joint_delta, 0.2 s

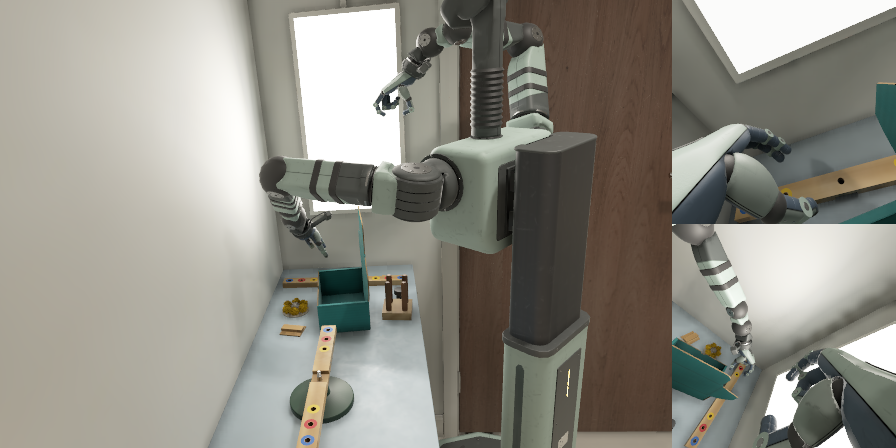R joints 161 30 81 112 65 -35 -23, 359 -38 532, 0 0 -100, 85 53 0, 29, tips 13 11 91, 14 68 92, 5 37 62, -8 34 55. L joints 100 33 48 85 9 -11 -47, 565 86 135, -21 -38 -90, -88 47 1, 52, tips 12 -7 104, 20 -72 106, 6 -72 105, -9 -34 55. Torso joints 744. Base. Camera -557 916 720, 74 -58 -34, -64 -76 -8

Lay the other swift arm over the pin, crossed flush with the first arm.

R501500501501500499501500t500500500i500500500m500500500r500500499 L434424488332455363434499t500500501i500500500m500499500r500500499 B500500500
